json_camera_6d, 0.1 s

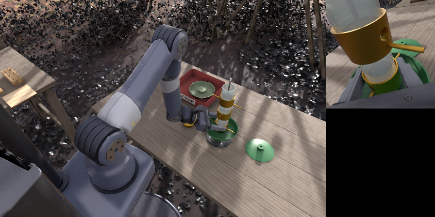R 263 65 996, 96 21 19, -2 71 -70, 58. Base. Camera 881, -6 -70 -71
{"arm": {"position": [0.263, 0.065, 0.996], "rotation": [0.285, -0.668, -0.688, -0.017, 0.714, -0.700], "gripper": 0.058}, "base": [0.000, 0.000, 0.000]}

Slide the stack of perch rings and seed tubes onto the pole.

{"arm": {"position": [0.263, 0.067, 0.999], "rotation": [0.282, -0.669, -0.687, -0.017, 0.713, -0.701], "gripper": 0.043}, "base": [0.000, 0.000, 0.000]}
